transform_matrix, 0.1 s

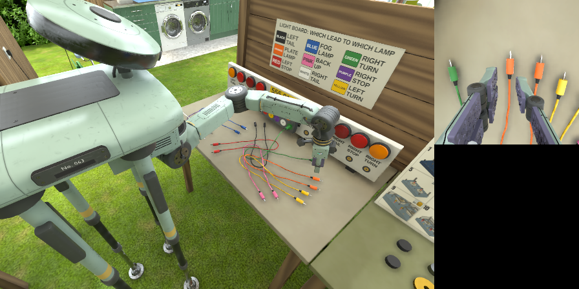R 709 -321 905, 17 -11 -98, -86 -51 -9, 24. Base. Camera 44 -544 1559, 43 60 -68, 81 -59 -1
matrix: 0.489 -0.855 0.172 0.709 -0.853 -0.510 -0.113 -0.321 0.184 -0.092 -0.979 0.905; gripper: 0.024
base: 0.000 0.000 0.000

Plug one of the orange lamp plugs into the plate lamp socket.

matrix: 0.488 -0.857 0.166 0.708 -0.853 -0.508 -0.117 -0.327 0.185 -0.085 -0.979 0.895
